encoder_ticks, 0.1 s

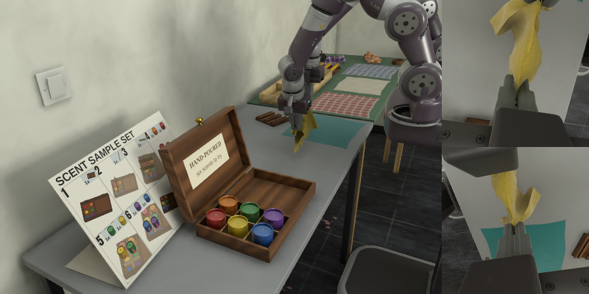R joints -38 32 7 93 0 48 -53, 403 83 208, 0 0 -100, 100 2 0, 3. L joints 10 22 21 111 34 34 -129, 402 180 152, 1 -31 -95, -100 -2 -1, 7. Torso joints 726. Base. Camera -5 1253 650, 50 -74 -45, -85 -53 -6
1611,2412,2125,3107,2049,2593,1446,3,2162,2293,2286,3310,2433,2434,585,7,726,0,0,2048

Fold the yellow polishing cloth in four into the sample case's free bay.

1611,2411,2125,3108,2049,2593,1446,5,2127,2270,2247,3333,2290,2422,749,8,726,0,0,2048
